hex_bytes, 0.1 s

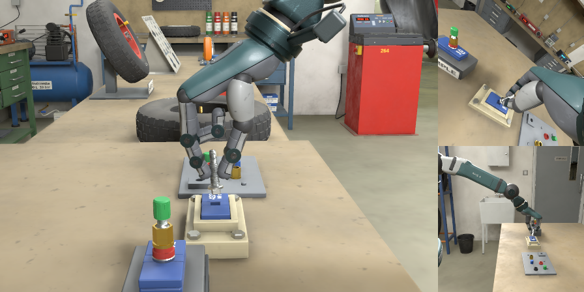R -5 164 514, 0 100 -7, -100 0 4, 0, tips 15 38 124, 16 57 125, 7 44 63. Camera 240, 0 26 96, 100 1 0

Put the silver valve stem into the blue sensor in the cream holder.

7F87FF8267C2876897FFF800800800800800800800800800
